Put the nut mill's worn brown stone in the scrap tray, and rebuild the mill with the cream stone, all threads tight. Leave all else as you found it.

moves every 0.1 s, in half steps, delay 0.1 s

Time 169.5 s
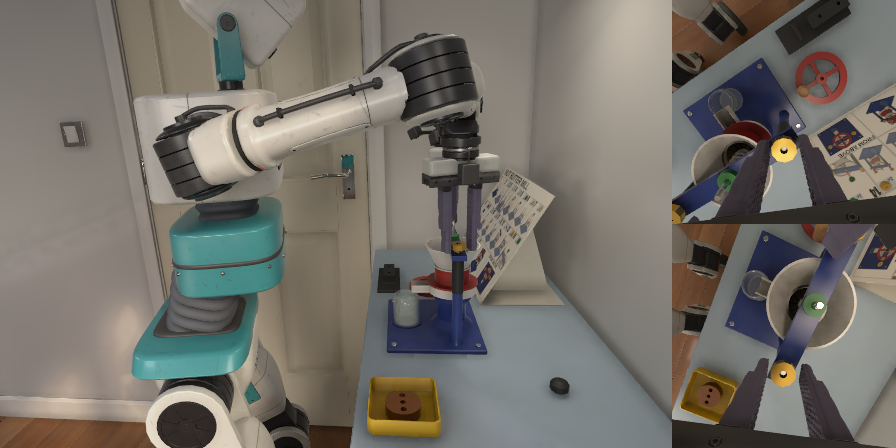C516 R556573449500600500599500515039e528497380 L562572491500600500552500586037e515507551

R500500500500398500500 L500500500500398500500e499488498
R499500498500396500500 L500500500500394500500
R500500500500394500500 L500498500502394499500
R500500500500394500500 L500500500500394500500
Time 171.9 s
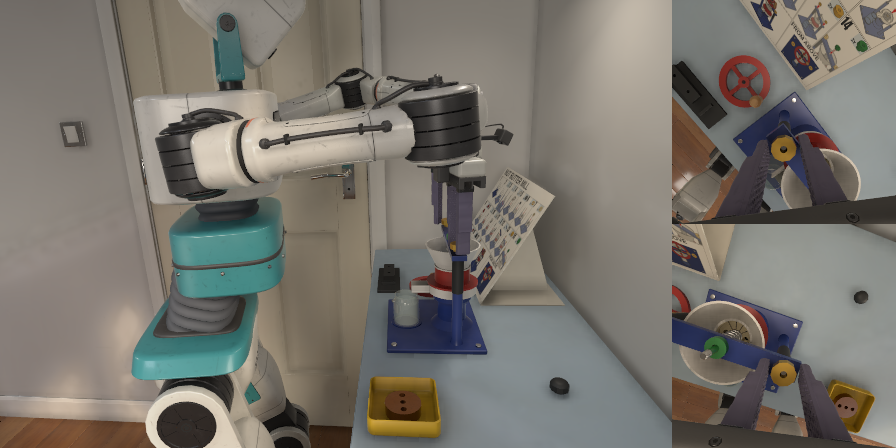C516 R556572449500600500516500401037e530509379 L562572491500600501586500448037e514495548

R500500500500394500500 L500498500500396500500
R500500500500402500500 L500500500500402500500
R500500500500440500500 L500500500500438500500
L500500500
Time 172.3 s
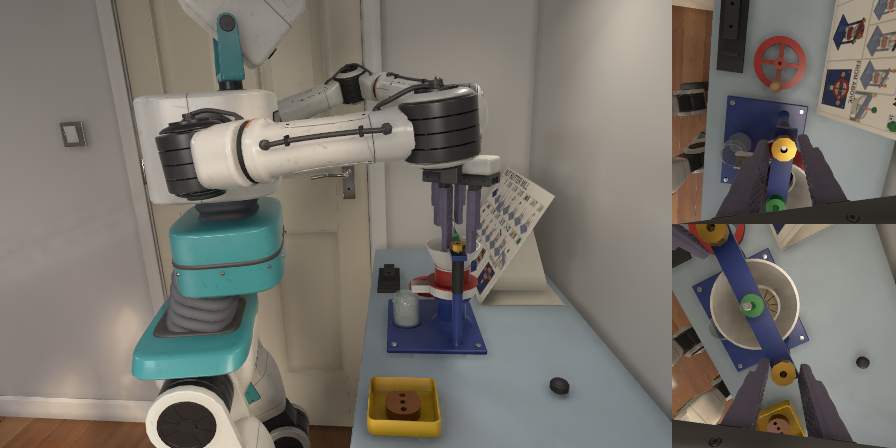C516 R556572449500600500581500441037e530510379 L562572491500600500597500523037e513492547

hold
R500500500500500500463 L500500500500500500463
hold
hold
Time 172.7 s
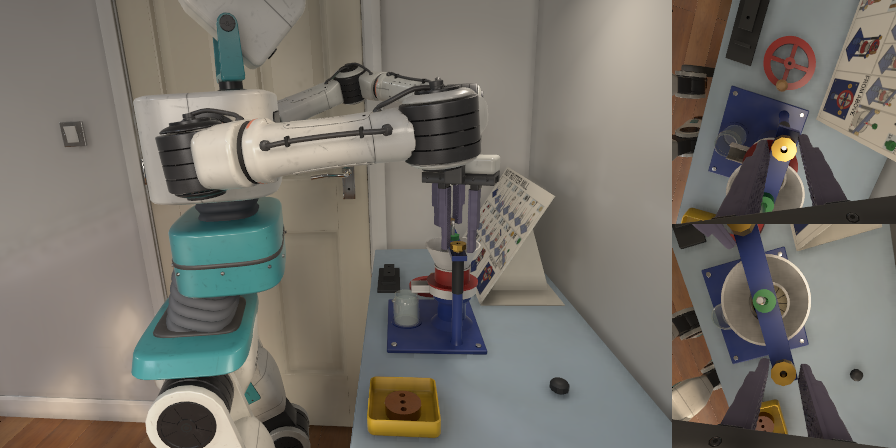C516 R556572449500600500586500448037e530510379 L562572491500600501595500532037e513492547

hold
hold
hold
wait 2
R502500499499546498500 L500500500500546500500e499500503
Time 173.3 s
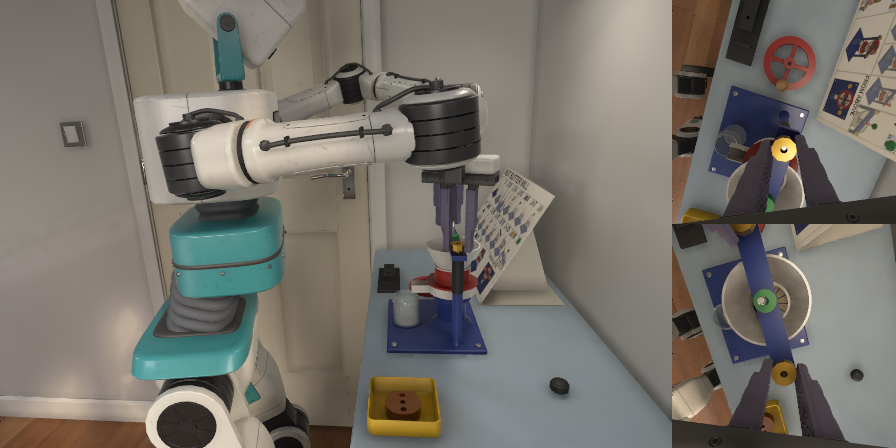C516 R556572449500600500586500448028e530510379 L562572491500600501595500532029e513492547

R502500499499592498500 L500500500500594500500
R502500499500610500500 L500500500500610500500
R502500499500612500500 L500500500500610500500e502514506
R502500499499610498500 L500500500500610500500
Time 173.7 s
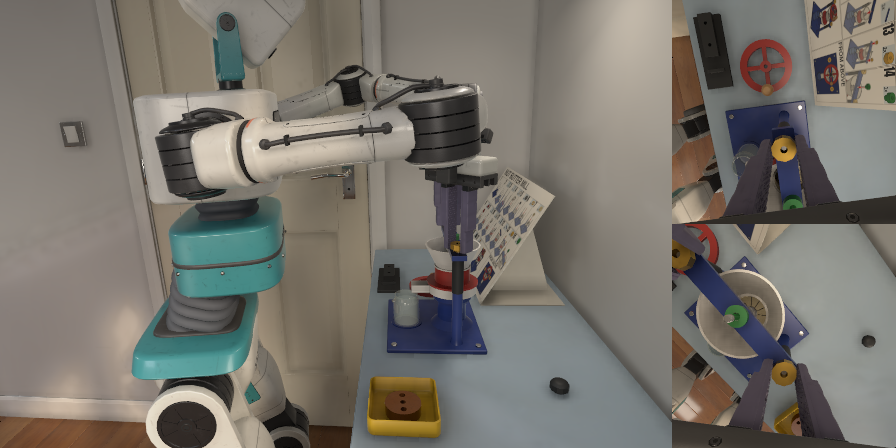C516 R556572449500600500546501411028e530510378 L562572491500600501597500478029e514494548

R502500499499610498500e500486504 L500500500500610500500
R502500499500610500500 L500500500501610502500e502512504
R502500499500612500500 L500500500501610502500
R502500499498612501500 L500502500500610500500e502510504
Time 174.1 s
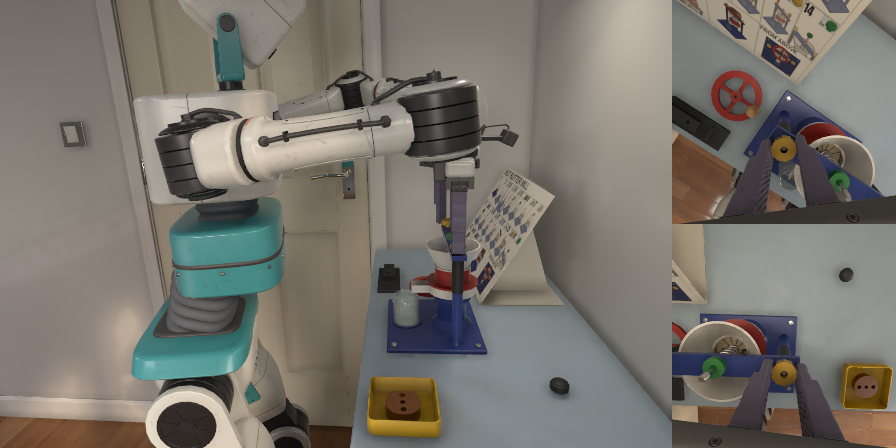C516 R556572449500600500475500403028e530507378 L562572491500600500558500418029e514497549

R502500499500610500500 L500502500500610500500
R502500499500610500500 L500502500501610502500
R502500499500612500500 L500502500501612502500e502508499
R502500499499612498500 L500502500500612500500
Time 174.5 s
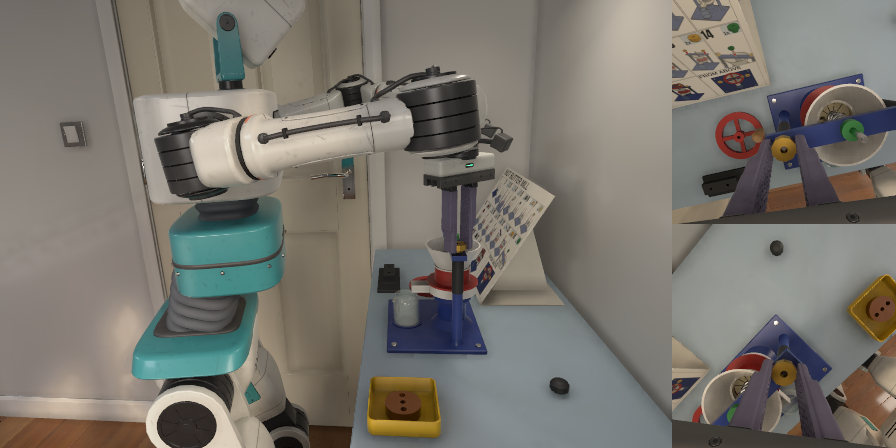C516 R556572449500600500407500463028e530506379 L562572491500600500468500405029e515500550

R502500499500610500500 L500502500500610500500
R502500499500610500500 L500502500500610500500
R502500499499610498500e498486501 L500502500500610500500e502506499
R502500499500610500500 L500502500500610500500
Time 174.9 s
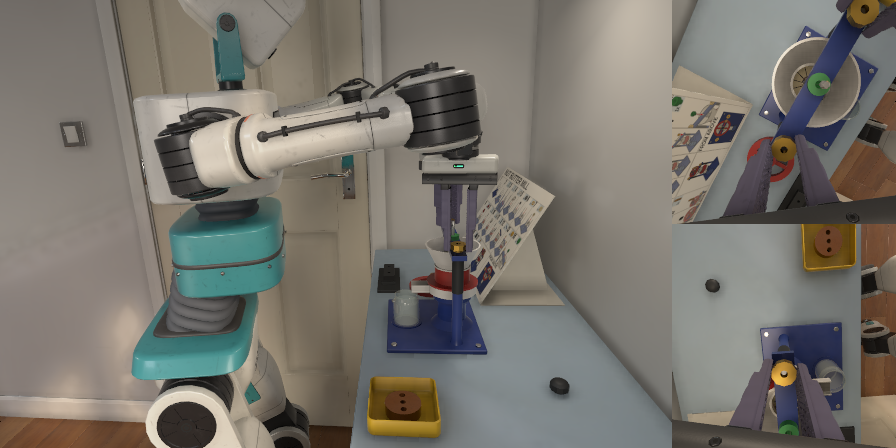C516 R556572449500600500411500545028e530505379 L562572491500600500408500461029e515502550

R500500500500610500500 L500502500500610500500
R500500500497610499500 L500502500500610500500e501508502
R500500500500610500500 L500502500500610500500
R500500500500610500500 L500502500500612500500
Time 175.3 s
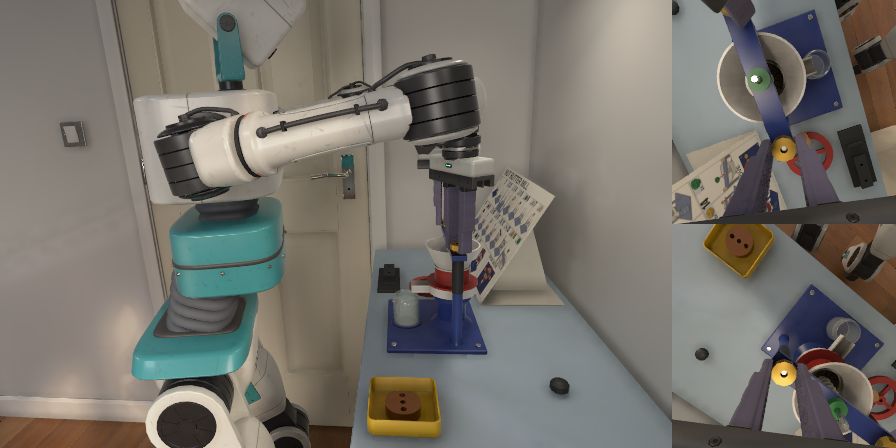C516 R556572449500600500473500596028e529503379 L562572491500600500409500542029e515504550

R500500500498610501500 L500502500500612500500e502506499
R500500500500612500500 L500502500500610500500
R500500500500612500500e497482503 L500502500500610500500
R500500500498610501500 L500502500500610500500
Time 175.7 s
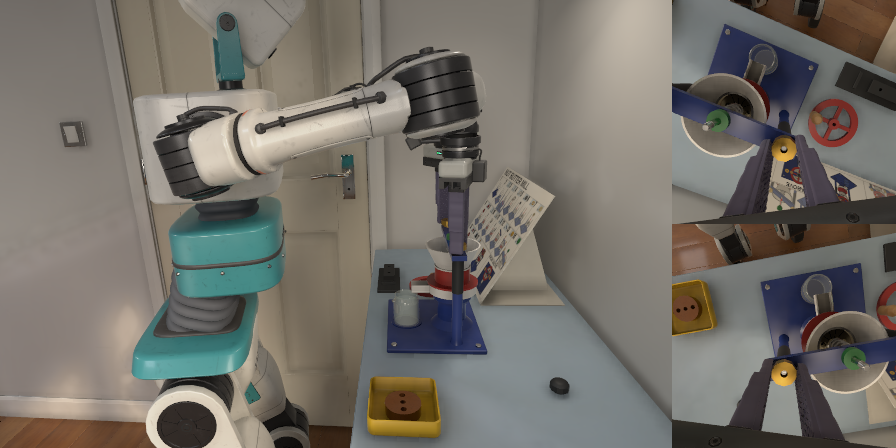C516 R556572449500600500545500589028e529501379 L562572491500600500461500592029e515505551

R500500500500602500510 L500502500500602500510e500502500
R500500500500564500509 L500502500500564500509
R500500500498524501500 L500502500502524499500
hold
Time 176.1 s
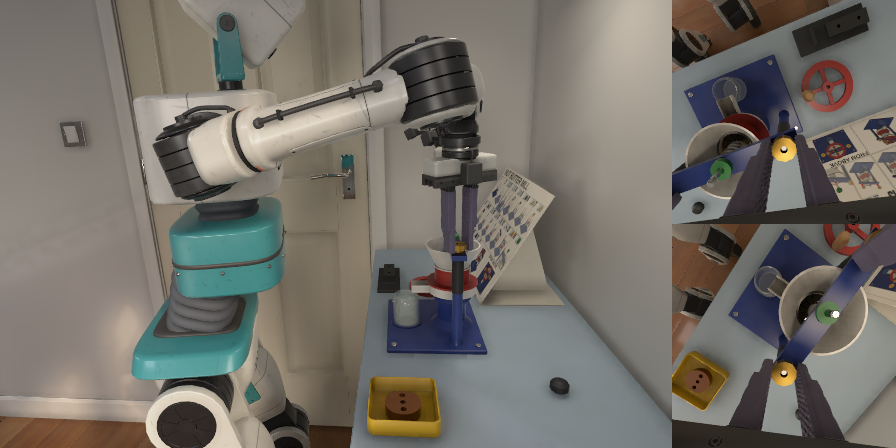C516 R556572449500600501595500530028e528498379 L562572491500600500538500593029e515506551

R500500500500492500500 L500502500500492500500
R500500500500454500500 L499500498500454500500
R500500500500416500500 L500498500500416500500
R500502500500400500500 L500498500500400500500e498492501
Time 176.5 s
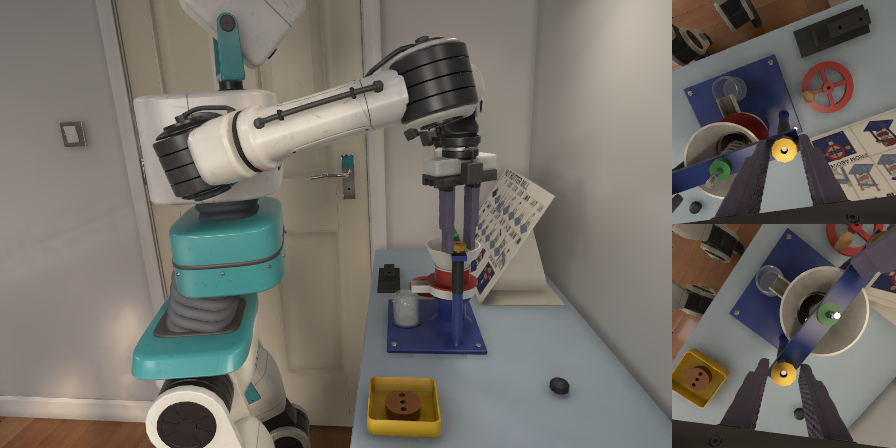C516 R556572449500600500591500542037e529498380 L561572491500600500526500597038e516506550

R500502500500398500500 L500500500500398500500
R500500500500398500500 L500500500500398500500
R499500498500398500500 L500500500500398500500e499490498
R500500500500398500500 L502500499500398500500
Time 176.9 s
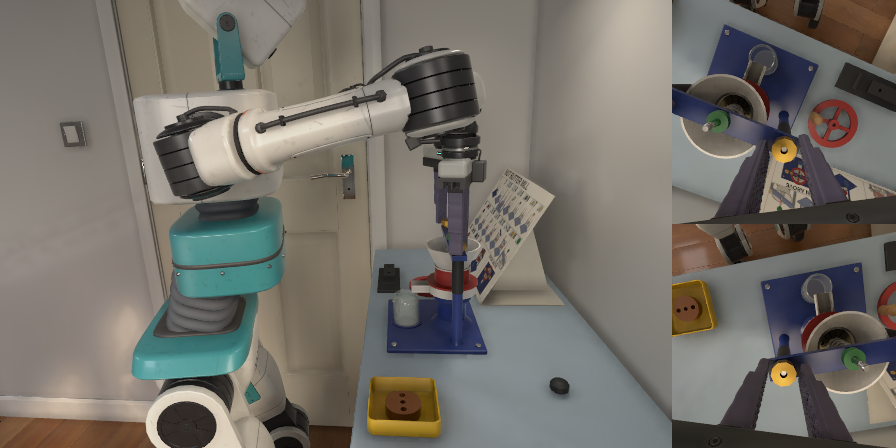C516 R556572449500600500545500589037e529501379 L561572491500600500461500592038e515505550

R500500500500398500500 L500500500500398500500
R500500500500396500500 L500500500500396500500
R500500500500396500500 L500500500502396499500e497486499
R500500500501398502500 L500498500502398499500
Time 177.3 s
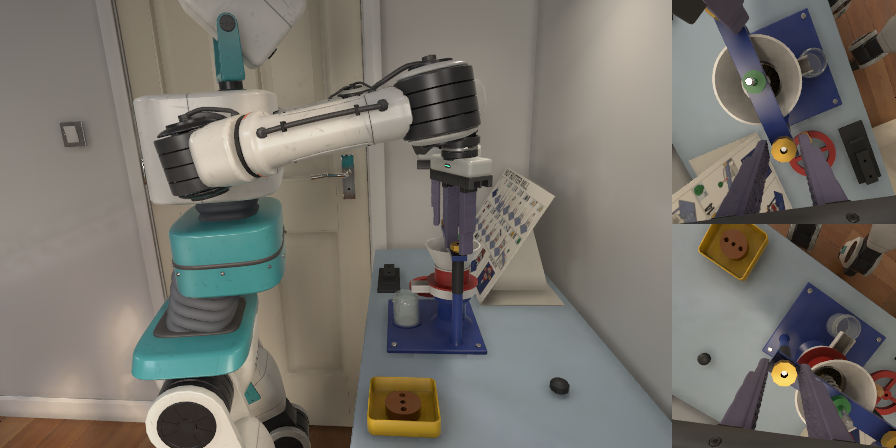C516 R556572449500600500460500592037e529504379 L561572491500600500404500528038e515504550

R500500500501398502500 L500498500500398500500
R500500500500398500500e501502502 L500500500500398500500e499492498
R500500500500398500500 L500502500500398500500
R500500500500396500500 L500500500500396500500
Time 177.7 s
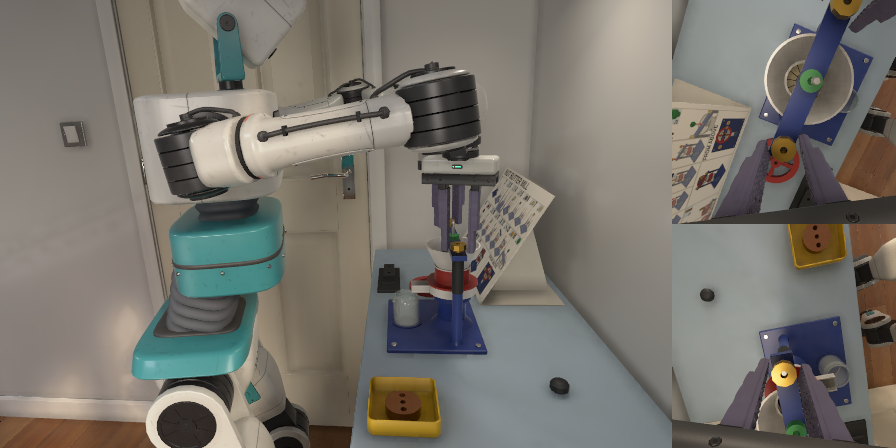C516 R556573449500600500411500546037e530505379 L561572491500600500408500462038e515501550

R502502499500396500500 L500500500500396500500e497488499
R500500500500398500500 L500500500500398500500
R500500500500398500500 L500500500500398500500
R500500500500398500500 L500500500499398498500e497488499
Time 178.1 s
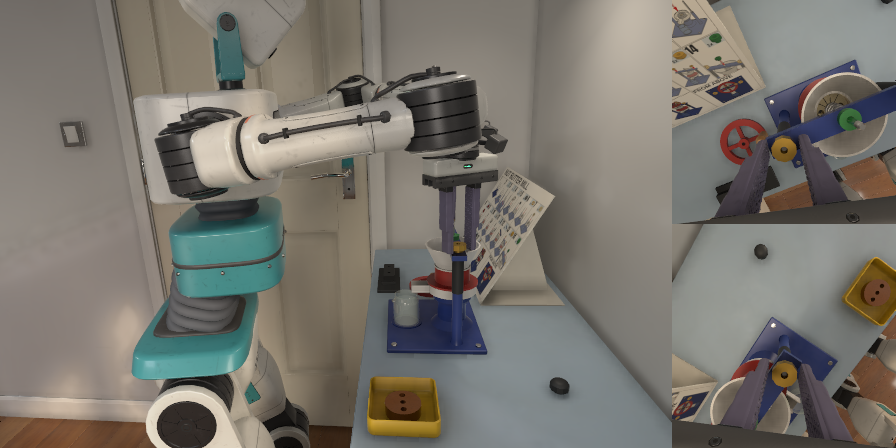C516 R556573449500600500405500470037e530507379 L562572491500600500462500408038e515499549

R500500500500398500500 L500500500499398498500
R500500500500398500500 L499500498500398500500
R500500500500396500500 L500500500500396500500e498484494
R500500500500396500500 L500500500500396500500
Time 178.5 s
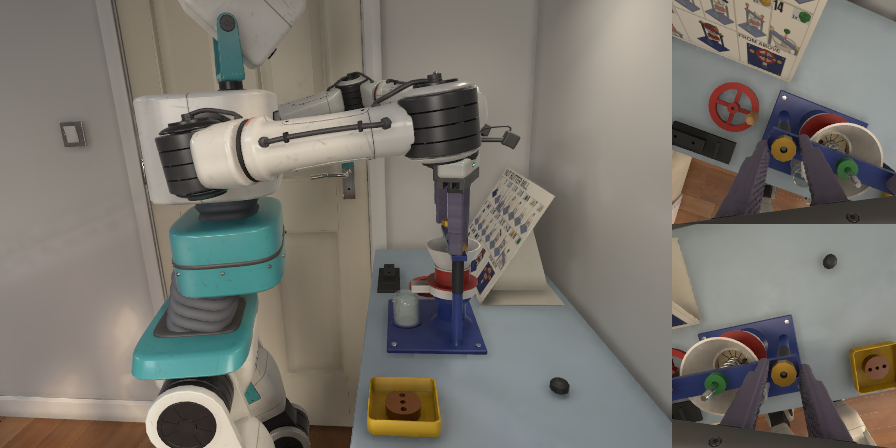C516 R556572449500600500462500408037e530508378 L561572491500600500546500411038e514497549

R500500500498398501500 L500500500498398501500
R500500500498398501500e501498502 L500500500500398500500e497486497
R500500500500398500500 L501500502500398500500
R500500500500398500500 L500500500499398498500
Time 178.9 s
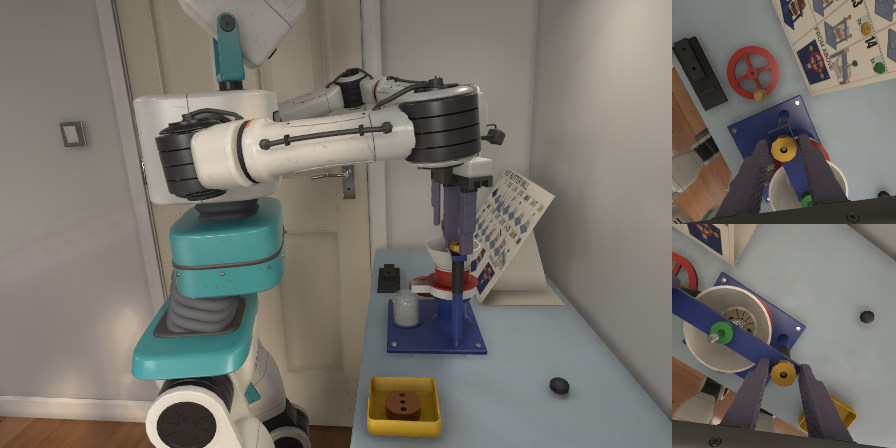C516 R556573449500600500538500408037e530509379 L562572491500600500595500470038e514494548

R500500500500404500500 L500500500499404498500e496484495
R500500500500440500500 L500500500500440500500
hold
R500500500500498500500 L500500500500498500500
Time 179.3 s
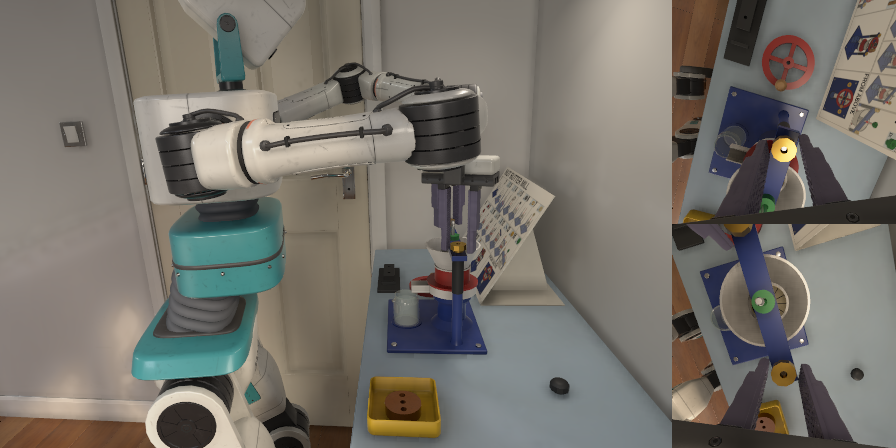C516 R556572449500600500586500449037e530510379 L562572491500600500594500533038e513491547

R500500500500500500463 L500500500500500500463
hold
hold
hold
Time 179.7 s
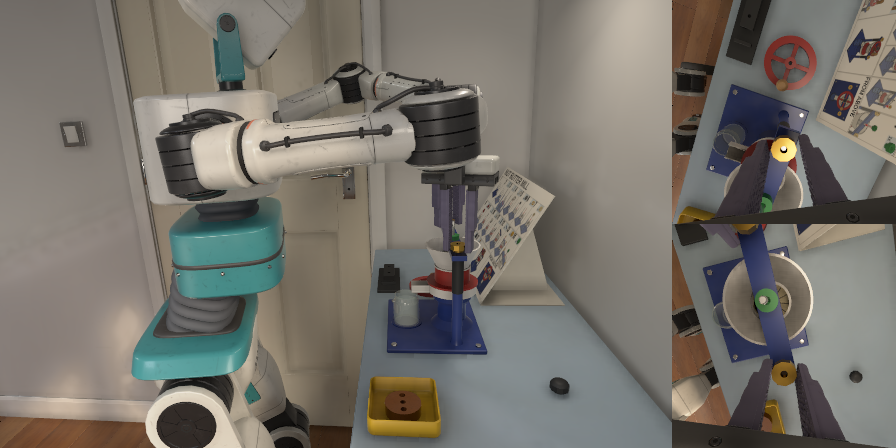C516 R556572449500600500587500450029e530510379 L562572491500600500594500534034e513491547

hold
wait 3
R502500499500546500500 L500500500500546500500
R502500499500594500500 L500500500500594500500
R502500499500610500500 L500500500500610500500e502512506
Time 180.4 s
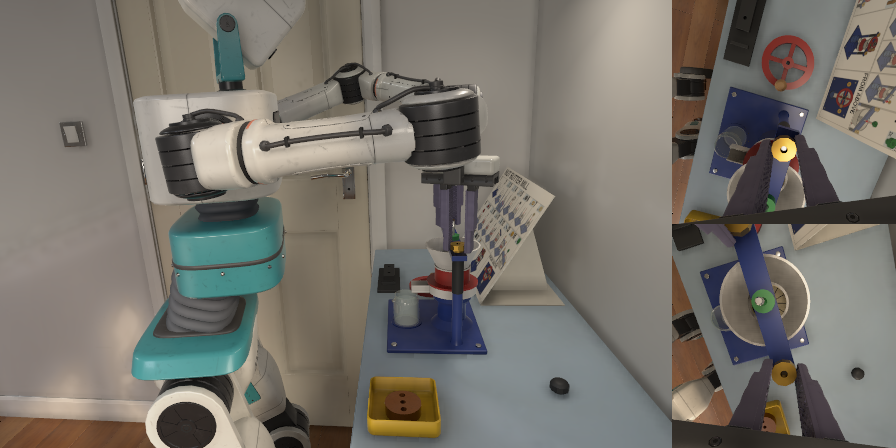C516 R556572449500600500579500439029e530510379 L562572491500600500598500521029e513492547

R502500499500610500500 L500500500500610500500
R502500499500610500500 L500500500501610502500
R502500499500612500500e498488501 L500500500501610502500e503514503
R502500499499612498500 L500500500500610500500
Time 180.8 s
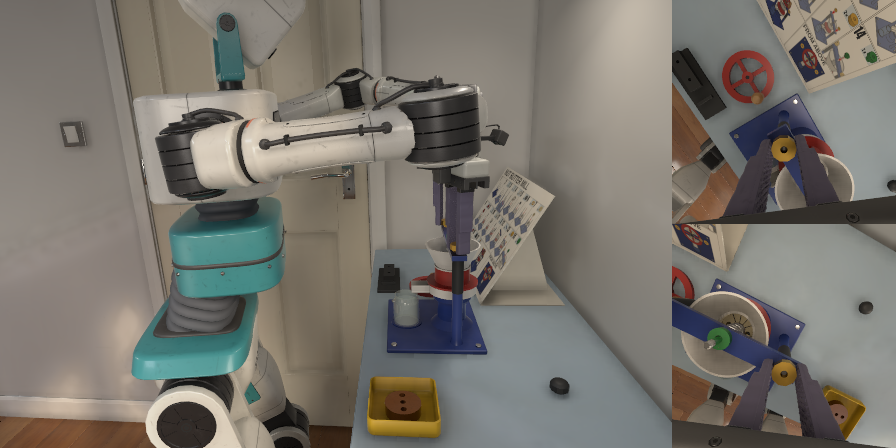C516 R556573449500600500508500400029e530509379 L561572491500600500581500442029e514496549

R502500499499612498500 L500500500500610500500
R502500499500610500500 L500500500501610502500e503512501
R502500499500610500500 L500500500500610500500
R502500499500612500500 L500500500500610500500e502506499
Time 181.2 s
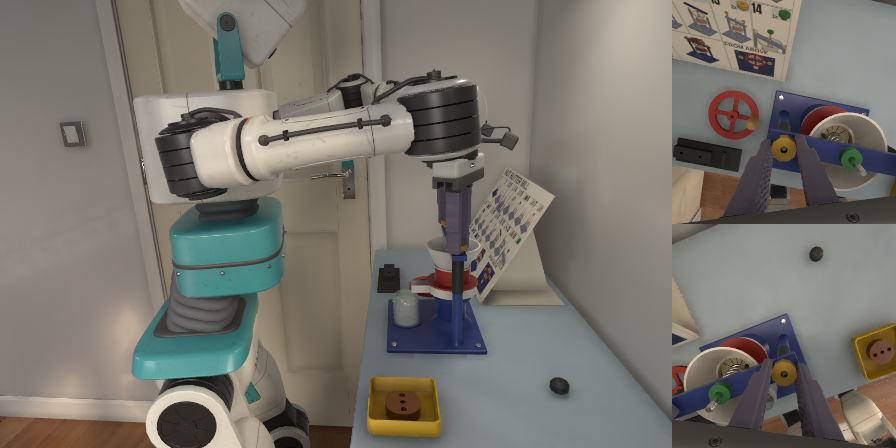C516 R556573449500600500431500427029e530507379 L561572491500600500511500401029e514499549

R502500499500612500500 L500500500500610500500
R501500497500610500500 L500500500500612500500
R501500497500610500500e498486501 L500500500500612500500e504506498
R501500497500610500500 L500500500500610500500
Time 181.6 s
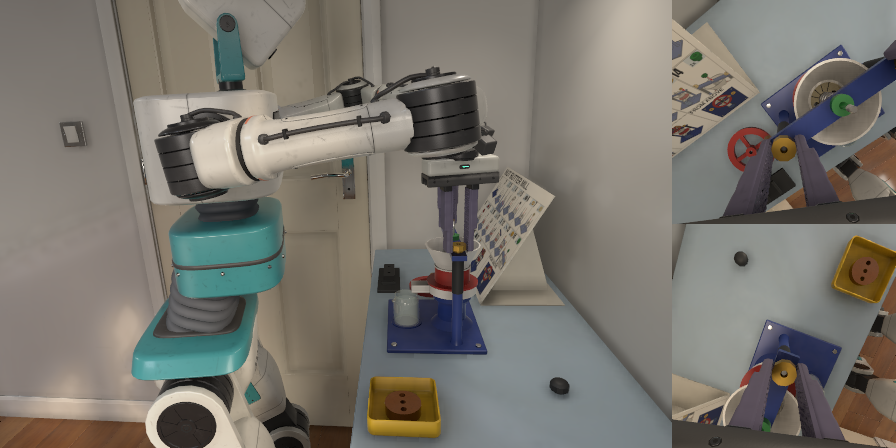C516 R556573449500600500400500503029e530507379 L561572491500600500433500425029e515501550

R501500497500610500500 L500500500502610499500
R499500498498610501500 L499500498500610500500
R499500498500612500500 L499500498500610500500e502506499
R499500498500612500500 L499500498500610500500
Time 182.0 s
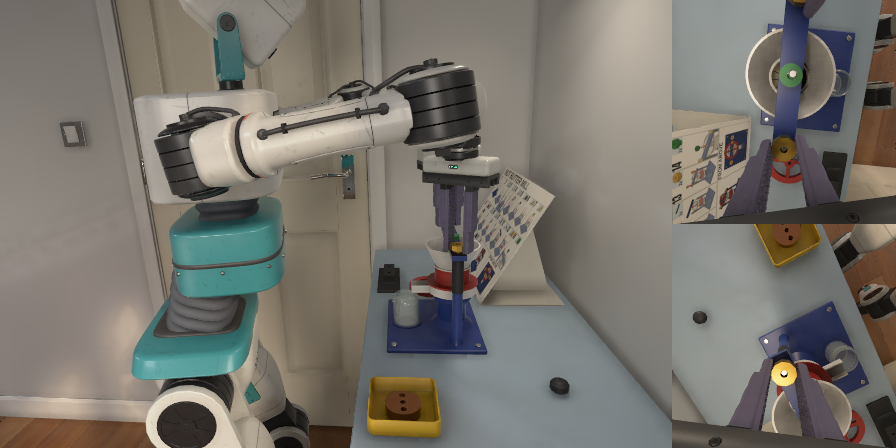C516 R556573449500600500435500576029e530504379 L562572491500600500400500499029e515503550

R499500498500610500500 L499500498500610500500
R500500500500610500500 L499500498500612500500e502506499
R500500500500610500500 L499500498500612500500
R500500500500610500500e498484505 L499500498500610500500
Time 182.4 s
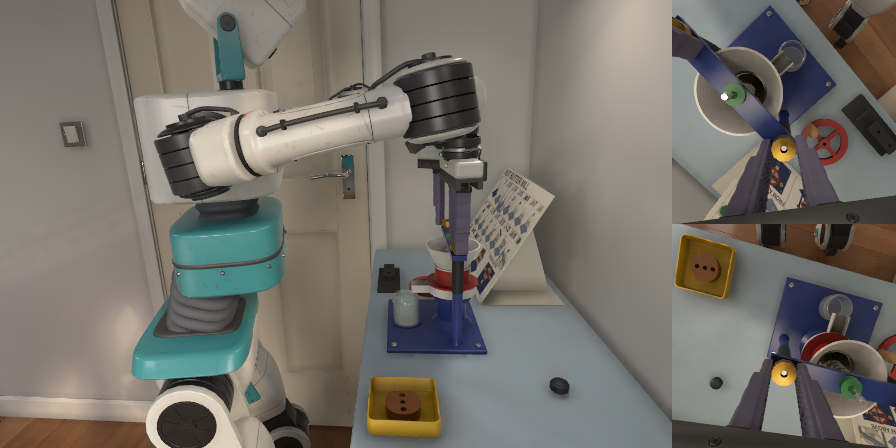C516 R556573449500600500513500599029e529502379 L562572491500600500433500574029e515505550

R500500500500610500500 L499500498500610500500e500502500
R500500500500610500500 L499500498500610500500
R500500500500604500510 L499500498500604500510
R500500500500566500509 L499500498500566500509
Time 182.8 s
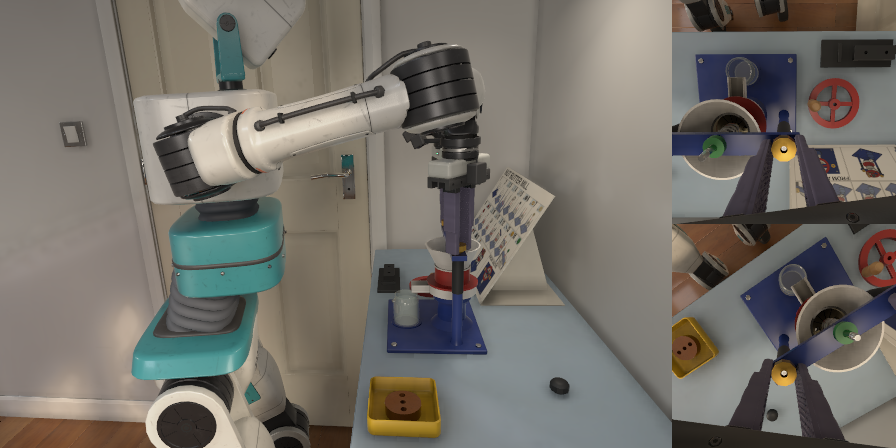C516 R556573449500600500582500557029e529499379 L562572491500600500510500600029e515506551

hold
hold
R500500500500492500500 L501500502500492500500
R500500500500456500500 L501500502500456500500
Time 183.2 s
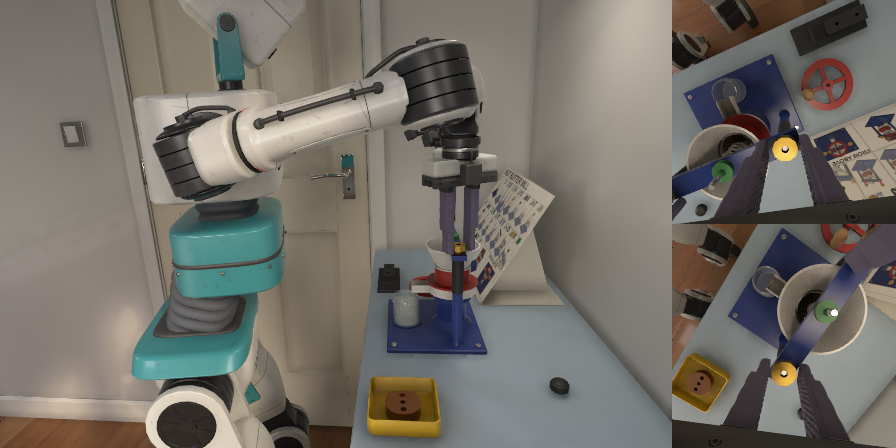C516 R556573449500600500595500531039e529499379 L561572491500600500538500592038e516507551

R500500500500418500500 L501500502500418500500e498490501
R500500500500400500500 L500500500500400500500
R500500500500398500500 L500500500500398500500
R500500500500398500500 L500500500500398500500e499492498
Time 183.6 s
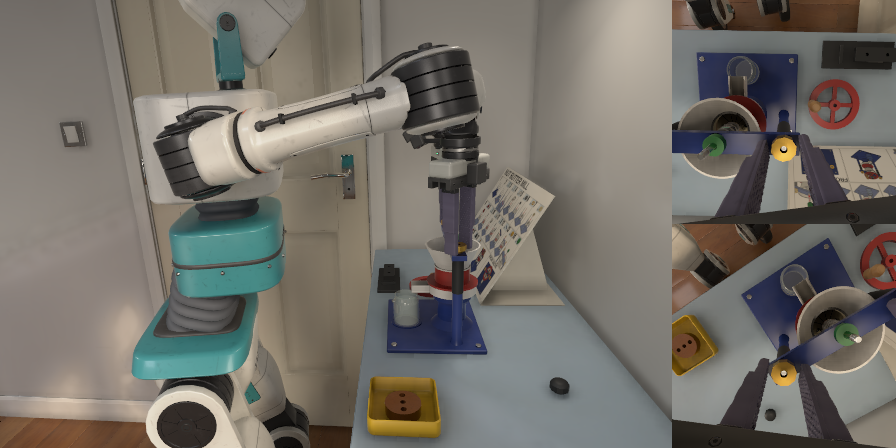C516 R556573449500600500567500574038e529500379 L562572491500600500487500599038e515506551

R500500500500398500500 L500500500500398500500
R500500500500398500500 L500500500500398500500
R500500500500398500500 L498502501500396500500e499490498
R500500500500398500500 L500500500500396500500
